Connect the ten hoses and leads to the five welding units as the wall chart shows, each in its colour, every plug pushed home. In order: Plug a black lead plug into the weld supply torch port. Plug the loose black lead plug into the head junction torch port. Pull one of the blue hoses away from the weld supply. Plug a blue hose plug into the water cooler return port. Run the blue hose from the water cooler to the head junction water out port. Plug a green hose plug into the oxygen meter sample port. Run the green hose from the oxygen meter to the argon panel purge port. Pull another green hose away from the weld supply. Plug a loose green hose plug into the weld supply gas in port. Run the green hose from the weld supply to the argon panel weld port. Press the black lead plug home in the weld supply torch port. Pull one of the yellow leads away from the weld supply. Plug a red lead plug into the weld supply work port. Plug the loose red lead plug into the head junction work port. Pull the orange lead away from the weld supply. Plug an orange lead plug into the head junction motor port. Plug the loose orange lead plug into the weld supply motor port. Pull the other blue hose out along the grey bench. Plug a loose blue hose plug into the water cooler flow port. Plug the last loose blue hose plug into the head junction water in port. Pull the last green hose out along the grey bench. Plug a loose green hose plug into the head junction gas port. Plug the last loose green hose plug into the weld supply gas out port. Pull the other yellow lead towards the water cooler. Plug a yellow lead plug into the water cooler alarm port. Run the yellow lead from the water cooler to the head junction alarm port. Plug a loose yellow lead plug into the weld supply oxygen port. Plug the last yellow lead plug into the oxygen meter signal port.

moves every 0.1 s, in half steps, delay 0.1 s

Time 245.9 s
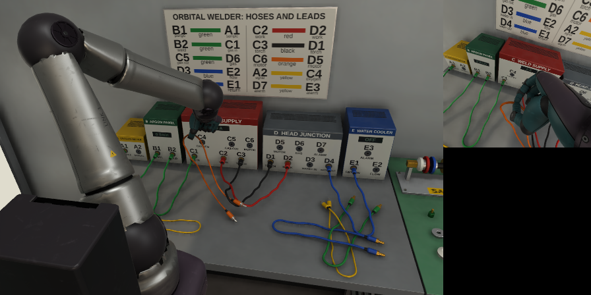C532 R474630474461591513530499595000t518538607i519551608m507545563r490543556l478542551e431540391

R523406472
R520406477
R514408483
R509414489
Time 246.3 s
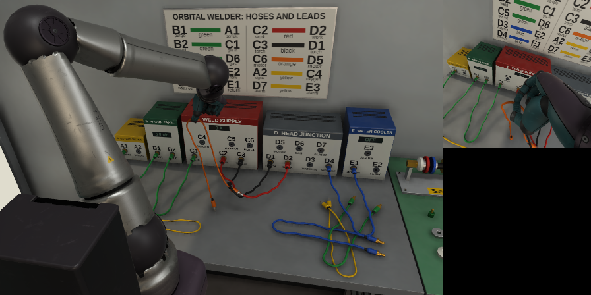C532 R477615470461591513530499595000t517538607i519551608m507545563r490543556l478542551e433535380

R504422493
R502434497
R502456497
R502476497
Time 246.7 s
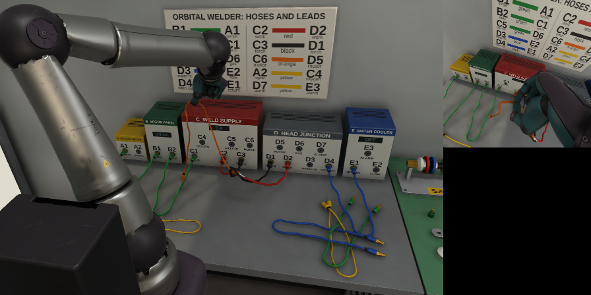C532 R478602469462591513530499595000t517538607i519551608m507545563r490543556l478542551e432535376

hold
hold
hold
R497498501500476500500
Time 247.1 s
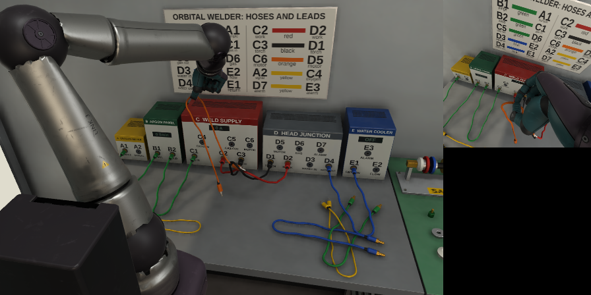C532 R479599469461591513530499595000t517538607i519551608m507545563r490543556l478542551e431535375

R492498502500452500500
R488498504500432500500
R484496506500424500500
R476496508500420500500
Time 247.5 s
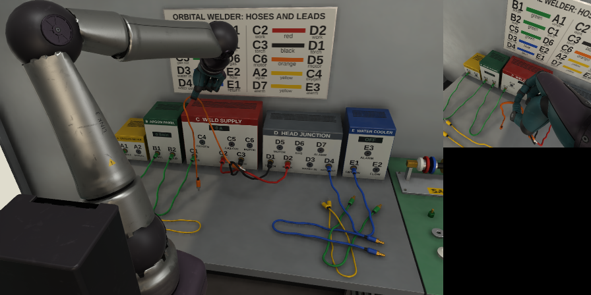C532 R477600469460592504511500599000t518538607i519551608m507545563r490543556l478542551e437534379

R469498511502418501500
R462498514501420503500
R460500514501426503500
R455498514501446503500
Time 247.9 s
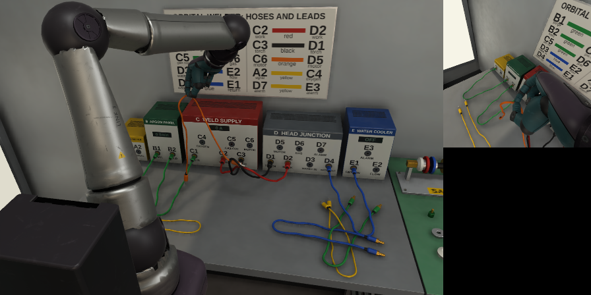C532 R473599470463592487466500594000t518538607i519551608m507545563r490543556l478542551e442537392

R455498514
R456498512
R459498511
R467500510
